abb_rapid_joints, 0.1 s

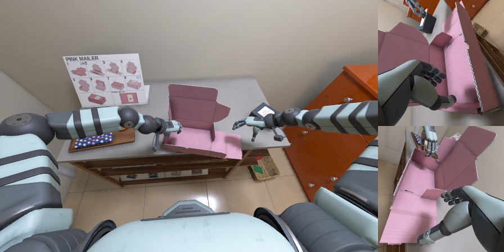R joints 133 49 -5 103 -19 -29 -77, 444 -285 930, -13 25 -96, 65 75 11, 81, tips 13 -11 103, 18 89 104, 3 89 105, -11 90 102. L joints 93 36 69 110 34 16 -98, 482 48 906, 21 9 -97, -36 93 0, 40, tips 12 -13 104, 18 -65 106, 3 -66 105, -11 -66 102. Torso joints 775. Base. Head -4 56. Camera 126 -6 1496, 56 -4 -83, -7 -100 0
T_ROB_R: MoveAbsJ [132.9,48.8,-4.8,103.2,-19.1,-29.2,-76.9], vmax, fine, tool0;
T_ROB_R: g_MoveTo 80.6;
T_ROB_R: Set_thumb [12.5,-11.0,103.0];
T_ROB_R: Set_index [17.5,89.0,104.2];
T_ROB_R: Set_middle [3.5,89.3,105.1];
T_ROB_R: Set_ring [-10.5,90.0,102.3];
T_ROB_L: MoveAbsJ [93.1,36.4,69.4,110.3,33.8,16.1,-97.8], vmax, fine, tool0;
T_ROB_L: g_MoveTo 39.6;
T_ROB_L: Set_thumb [12.1,-13.3,103.8];
T_ROB_L: Set_index [17.6,-65.5,105.5];
T_ROB_L: Set_middle [3.4,-65.5,105.3];
T_ROB_L: Set_ring [-10.5,-65.8,102.3];
Set_torso [775.1];
Set_base [0.0,0.0,0.0];
Set_head [-4.0,55.9];

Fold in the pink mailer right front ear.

T_ROB_R: MoveAbsJ [132.9,48.8,-4.8,103.3,-19.1,-29.0,-77.1], vmax, fine, tool0;
T_ROB_R: Set_thumb [12.6,-10.8,103.0];
T_ROB_R: Set_index [17.4,89.0,104.3];
T_ROB_R: Set_middle [3.2,89.8,105.1];
T_ROB_R: Set_ring [-10.4,89.4,102.4];
T_ROB_L: MoveAbsJ [92.8,33.2,72.2,108.3,39.5,16.0,-85.5], vmax, fine, tool0;
T_ROB_L: g_MoveTo 39.3;
T_ROB_L: Set_thumb [12.2,-13.3,103.8];
T_ROB_L: Set_index [17.5,-64.7,105.2];
T_ROB_L: Set_middle [3.5,-64.8,104.8];
T_ROB_L: Set_ring [-10.5,-66.5,102.2];
